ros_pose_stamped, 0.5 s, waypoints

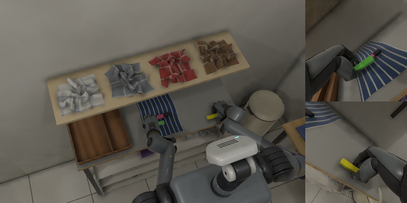R 487 -326 17, 0 1 -100, 100 -3 0, 22, tips 17 27 123, 25 66 125, 6 66 124, -14 66 121. L 530 32 58, 33 -6 -94, -93 15 -34, 19, tips 17 -29 123, 25 -65 124, 6 -65 124, -14 -64 121. Base. Camera -73 291 1501, 44 -19 -88, -34 -94 3
right_pose: {position: {x: 0.4868, y: -0.3256, z: 0.0171}, orientation: {x: -0.719, y: -0.695, z: 0.000, w: 0.003}}
right_gripper: {position: 0.0224}
right_thumb: {thumb_x: 0.0169, thumb_y: 0.0272, thumb_z: 0.1232}
right_index: {index_x: 0.0252, index_y: 0.0657, index_z: 0.1247}
right_middle: {middle_x: 0.0056, middle_y: 0.0665, middle_z: 0.1243}
right_ring: {ring_x: -0.0142, ring_y: 0.0656, ring_z: 0.1214}
left_pose: {position: {x: 0.5304, y: 0.0318, z: 0.0576}, orientation: {x: -0.639, y: 0.750, z: -0.133, w: 0.108}}
left_gripper: {position: 0.0188}
left_thumb: {thumb_x: 0.0171, thumb_y: -0.0294, thumb_z: 0.1231}
left_index: {index_x: 0.0251, index_y: -0.0646, index_z: 0.1244}
left_middle: {middle_x: 0.0056, middle_y: -0.0650, middle_z: 0.1244}
left_ring: {ring_x: -0.0141, ring_y: -0.0641, ring_z: 0.1210}
base: {forward: 0.0000, left: 0.0000, turn_left: 0.000}

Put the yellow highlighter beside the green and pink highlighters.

right_pose: {position: {x: 0.4866, y: -0.3254, z: 0.0174}, orientation: {x: -0.719, y: -0.695, z: 0.000, w: 0.003}}
right_gripper: {position: 0.0044}
right_thumb: {thumb_x: 0.0179, thumb_y: 0.0364, thumb_z: 0.1209}
right_index: {index_x: 0.0251, index_y: 0.0601, index_z: 0.1233}
right_middle: {middle_x: 0.0056, middle_y: 0.0645, middle_z: 0.1234}
right_ring: {ring_x: -0.0142, ring_y: 0.0612, ring_z: 0.1214}
left_pose: {position: {x: 0.5351, y: 0.0064, z: 0.0515}, orientation: {x: -0.667, y: 0.725, z: -0.129, w: 0.113}}
left_gripper: {position: 0.0036}
left_thumb: {thumb_x: 0.0175, thumb_y: -0.0384, thumb_z: 0.1209}
left_index: {index_x: 0.0251, index_y: -0.0590, index_z: 0.1226}
left_middle: {middle_x: 0.0056, middle_y: -0.0625, middle_z: 0.1231}
left_ring: {ring_x: -0.0142, ring_y: -0.0616, ring_z: 0.1203}
